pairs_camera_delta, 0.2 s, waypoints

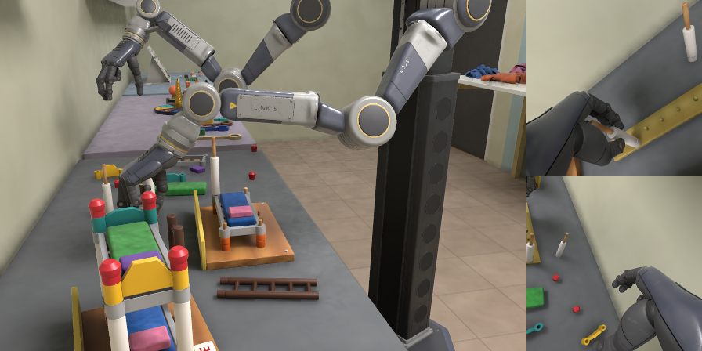R -374 -221 1226, 0 95 32, -62 25 -74, 87, tips 15 -4 124, 24 98 125, 6 98 125, -10 41 66, -21 39 60. L -220 71 859, 1 95 31, 98 -7 18, 10, tips 15 -35 124, 24 -59 125, 7 -59 125, -10 -40 62, -21 -39 56. Base. Camera 426, -1 -95 -32

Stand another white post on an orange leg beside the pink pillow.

R: position x=+0 y=+0 z=+0 grip=+1 thumb thumb_x=+0 thumb_y=+0 thumb_z=+0 middle middle_x=+0 middle_y=+0 middle_z=+0 ring ring_x=+0 ring_y=+0 ring_z=+0 little little_x=+0 little_y=+0 little_z=+0 | L: position x=+6 y=-21 z=-7 grip=-10 thumb thumb_x=+2 thumb_y=-18 thumb_z=-6 index index_x=-2 index_y=+11 index_z=-4 middle middle_x=-1 middle_y=+8 middle_z=-4 ring ring_x=+0 ring_y=+0 ring_z=-2 little little_x=+1 little_y=+0 little_z=-1 | base forward=+0 left=+0 turn_left=+0.0
